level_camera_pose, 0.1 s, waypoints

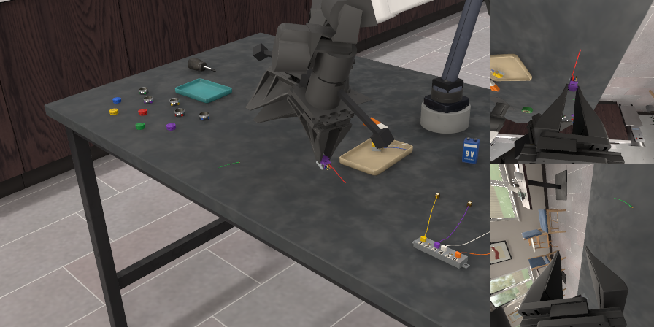R -15 460 1067, -64 57 -52, 25 79 56, 45. L 96 496 943, -21 92 32, -87 -4 -49, 16. Camera 597, -3 47 88, 100 7 0
R496615517436557448525579556045 L524624486479592532413496451016

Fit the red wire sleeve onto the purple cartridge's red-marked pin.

R479609523440563450539577550045 L541628501490597523406498466014
